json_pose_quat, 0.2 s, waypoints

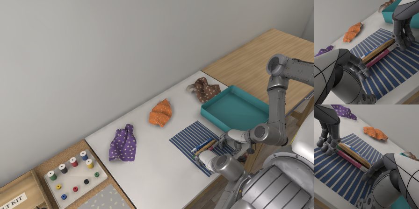R 375 -86 823, 5 9 -99, 99 10 6, 41, tips 14 22 134, 25 79 135, 6 79 135, -11 80 131. L 373 55 823, 5 -9 -99, -99 10 -6, 41, tips 14 -22 134, 25 -80 135, 7 -79 135, -11 -80 132. Base. Camera 46 549 1783, 58 -41 -70, -62 -79 -5
{"right": {"position": [0.375, -0.086, 0.823], "rotation": [0.009, -0.669, -0.742, -0.049], "gripper": 0.041, "thumb": [0.014, 0.022, 0.134], "index": [0.025, 0.079, 0.135], "middle": [0.006, 0.079, 0.135], "ring": [-0.011, 0.080, 0.131]}, "left": {"position": [0.373, 0.055, 0.823], "rotation": [0.013, 0.667, -0.743, 0.050], "gripper": 0.041, "thumb": [0.014, -0.022, 0.134], "index": [0.025, -0.080, 0.135], "middle": [0.007, -0.079, 0.135], "ring": [-0.011, -0.080, 0.132]}, "base": [0.000, 0.000, 0.000]}

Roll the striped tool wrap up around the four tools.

{"right": {"position": [0.372, -0.086, 0.823], "rotation": [0.010, -0.669, -0.742, -0.049], "thumb": [0.013, 0.022, 0.134], "index": [0.025, 0.079, 0.136], "middle": [0.006, 0.080, 0.135], "ring": [-0.011, 0.080, 0.132]}, "left": {"position": [0.370, 0.054, 0.823], "rotation": [0.007, 0.667, -0.743, 0.054], "middle": [0.007, -0.079, 0.136]}}
